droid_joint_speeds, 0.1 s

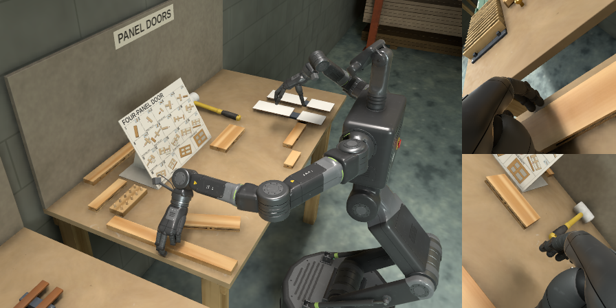R joints 50 60 -20 131 71 -95 31, 400 -253 151, 0 0 -100, 94 34 0, 96, tips 15 -12 123, 21 106 124, 4 106 125, -13 107 122, -28 104 102. L joints 84 65 -86 70 51 -90 99, 498 608 18, 0 0 -100, 3 -100 0, 66, tips 15 -6 125, 24 -87 125, 7 -87 125, -10 -41 63, -21 -40 56. Torso joints 271. Base. Camera -135 1474 1100, 35 -74 -57, -90 -44 1

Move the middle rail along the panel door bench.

[0.00, 0.00, 0.00, 0.00, 0.00, 0.00, 0.00, 0.00, 0.000, 0.000, 0.000, 0.000, 0.000, 0.000, 0.000, 0.000, 0.000, 0.000, 0.000, 0.000, 0.000, 0.000, 0.000, 0.09, 0.02, 0.04, 0.03, -0.01, -0.11, -0.07, 0.30, 0.001, -0.012, 0.000, 0.000, 0.000, 0.000, 0.000, 0.000, 0.000, 0.000, 0.000, 0.000, 0.000, 0.000, 0.000, 0.000, 0.000, 0.000, 0.00]
